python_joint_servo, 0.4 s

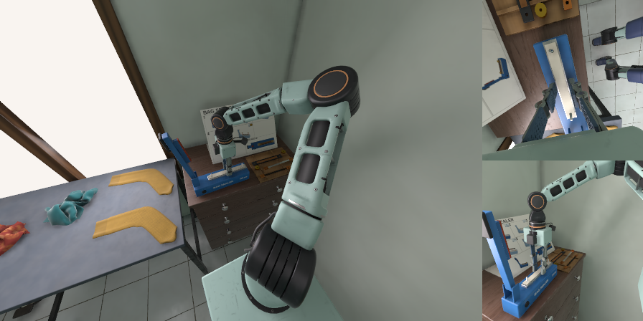R joints -123 -53 -111 111 -59 61 -50, 484 -58 94, 0 0 -100, -100 3 0, 31. Torso joints 369. Base. Camera -7 101 686, 63 -30 -72, -43 -90 0
arm.servo_j([-2.147, -0.931, -1.945, 1.937, -1.029, 1.058, -0.867])
arm.gripper.move(0.031)
torso.move(0.369)
base.move(0.000, 0.000, 0.000)

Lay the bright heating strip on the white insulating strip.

arm.servo_j([-2.116, -0.901, -1.899, 1.927, -0.988, 1.095, -0.898])
arm.gripper.move(0.026)
